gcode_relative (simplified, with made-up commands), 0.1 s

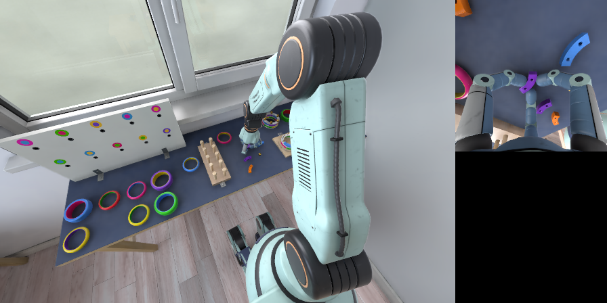R 418 -85 2, 0 0 -100, -98 -19 0, 19, tips 0 -17 133, 16 9 132, -15 9 133. Base. Camera 43 182 640, 51 -22 -83, -39 -92 0

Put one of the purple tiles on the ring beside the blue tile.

G91 G1 X0.0 Y0.0 Z0.0 A0.0 B0.0 C0.0 S11.9
M100 (thumb) 0.0 -1.2 0.0
M100 (index) -1.4 -0.7 -0.3
M100 (middle) 1.4 -1.2 0.0
